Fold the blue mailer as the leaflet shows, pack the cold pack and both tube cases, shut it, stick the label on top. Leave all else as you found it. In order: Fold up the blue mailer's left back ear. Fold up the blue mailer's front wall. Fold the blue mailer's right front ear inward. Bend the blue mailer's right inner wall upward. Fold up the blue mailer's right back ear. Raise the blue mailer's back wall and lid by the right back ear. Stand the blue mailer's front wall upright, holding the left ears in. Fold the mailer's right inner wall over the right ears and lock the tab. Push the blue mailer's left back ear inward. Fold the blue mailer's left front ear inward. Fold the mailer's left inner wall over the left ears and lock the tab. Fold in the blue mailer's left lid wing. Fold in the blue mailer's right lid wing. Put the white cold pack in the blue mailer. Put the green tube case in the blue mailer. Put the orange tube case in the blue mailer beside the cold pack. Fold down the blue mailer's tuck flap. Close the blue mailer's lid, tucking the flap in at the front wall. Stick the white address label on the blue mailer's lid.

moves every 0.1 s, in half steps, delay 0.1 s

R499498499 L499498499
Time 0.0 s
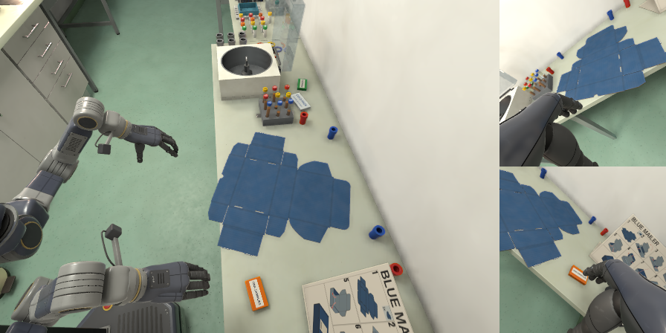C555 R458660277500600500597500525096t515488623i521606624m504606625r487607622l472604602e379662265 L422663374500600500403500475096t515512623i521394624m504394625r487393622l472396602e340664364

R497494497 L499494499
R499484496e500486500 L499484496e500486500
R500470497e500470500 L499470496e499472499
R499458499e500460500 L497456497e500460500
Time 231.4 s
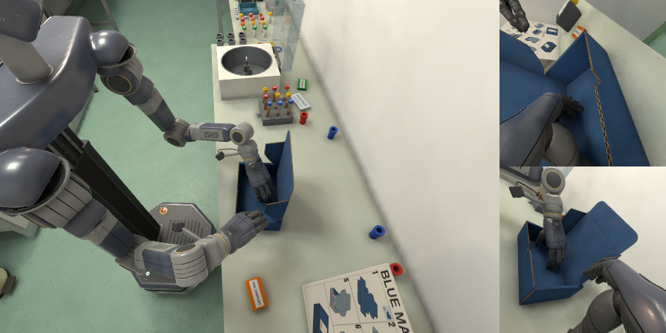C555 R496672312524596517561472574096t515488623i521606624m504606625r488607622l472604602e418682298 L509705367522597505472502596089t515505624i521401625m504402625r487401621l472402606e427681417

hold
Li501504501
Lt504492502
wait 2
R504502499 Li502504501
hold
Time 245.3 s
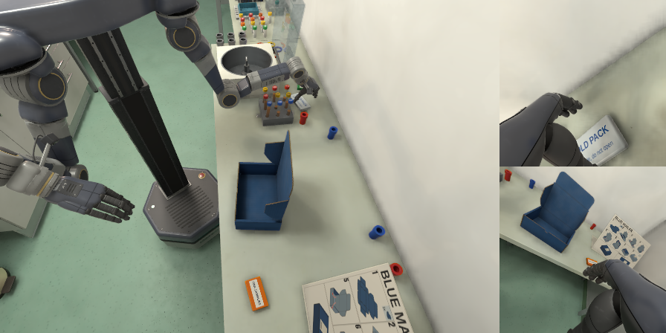C555 R407646319509600499599491491096t515488623i521606624m504606625r488607622l472604602e355662351 L568698492488598518408496460096t515512623i521394624m504394625r487393621l472395602e476662454

hold
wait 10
L497510500t500490501i500505501m500506500r500505500l500504502
L494524500
L493530501t500491501i500508501m500506500r500505500l500503502
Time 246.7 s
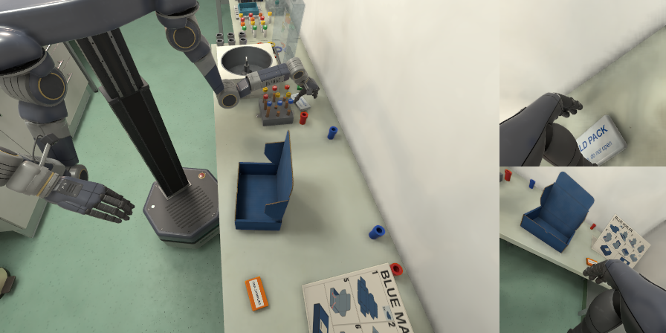C555 R407646319509600499599491491096t515488623i521606624m504606625r488607622l472604602e355662351 L568701492488598518408496460091t515505624i521398625m504399625r487397621l472398603e475662454

L494528503t500493500i500506500m500506500r500505500
L496516501t500493500i500505500m500506500r500505500
Lt500494500i500505500m500506500r500505500l500502501
L499498501i500505500m500505500r500505500l500503502
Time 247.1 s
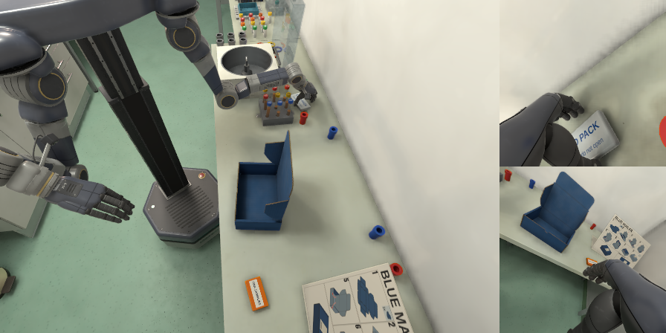C555 R407646319509600499599491491096t515488623i521606624m504606625r488607622l472604602e355662351 L567705492488598518408496460078t515498624i521405625m504405625r487402621l472399604e474663454

Lt500499500i500505500m500505500r500505500
Li500505500m500505500r500505500l500503501
Li500505500m499505500r500505500l500505502
Li500505500m499505500r500505500l500505502
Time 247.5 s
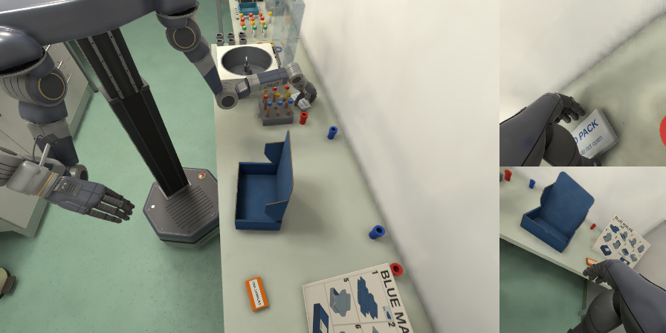C555 R407646319509600499599491491096t515488623i521606624m504606625r488607622l472604602e355662351 L567705493489598518408497460070t515496624i521411625m505411625r488408621l473405607e474663454

Li500505500m500505500r500505500l500506502
Li500505500m500505500r500505500l500505501
Li500505500m500505500r500505500l499503500
Li500505500m500505500r500505500l499500499
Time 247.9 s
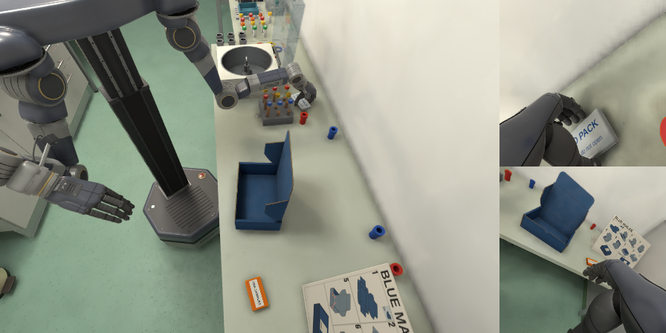C555 R407646319509600499599491491096t515488623i521606624m504606625r488607622l472604602e355662351 L567705493489598518408497460063t515496624i521418625m504418625r488415621l474417611e474663454

Li500505500m500505500r500505500l499498498
Li500505500m500505500r500505500l499497498
Li500505500m500505500r500505500
Li500505500m500505500r500505500l500503499
